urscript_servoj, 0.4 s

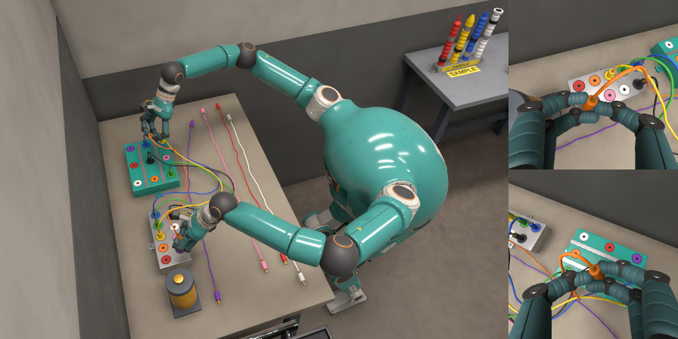R joints 135 79 -85 76 104 -71 91, 697 -300 167, 46 20 -86, 44 -90 2, 0, tips 0 -8 129, 12 14 131, -12 -3 127. L joints 141 61 -96 86 -84 54 -55, 696 81 126, 51 -29 -81, -41 -91 7, 0, tips 0 9 129, 12 -14 132, -12 1 125. Torso joints 294. Base. Camera 708 741 1162, -22 -61 -76, -94 33 0
servoj([2.3624, 1.3830, -1.4866, 1.3212, 1.8145, -1.2437, 1.5843]) # right
rq_move(255) # right
set_thumb([0.000, -0.008, 0.129]) # right
set_index([0.012, 0.014, 0.131]) # right
set_middle([-0.012, -0.003, 0.127]) # right
servoj([2.4597, 1.0650, -1.6677, 1.5041, -1.4713, 0.9488, -0.9579]) # left
rq_move(255) # left
set_thumb([0.000, 0.009, 0.129]) # left
set_index([0.012, -0.014, 0.132]) # left
set_middle([-0.012, 0.001, 0.125]) # left
set_torso([0.294])
set_base([0.000, 0.000, 0.0000])

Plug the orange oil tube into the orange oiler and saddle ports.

servoj([2.2230, 1.4207, -1.5124, 1.5686, 1.6702, -0.7016, 2.0428]) # right
set_thumb([0.000, 0.012, 0.112]) # right
set_index([0.012, -0.012, 0.115]) # right
set_middle([-0.012, -0.013, 0.118]) # right
servoj([2.3538, 1.0417, -1.6796, 1.5352, -1.8786, 0.5871, -0.4579]) # left
set_thumb([0.000, -0.010, 0.115]) # left
set_index([0.012, 0.012, 0.114]) # left
set_middle([-0.012, 0.008, 0.120]) # left
set_base([0.000, 0.000, 0.0001])
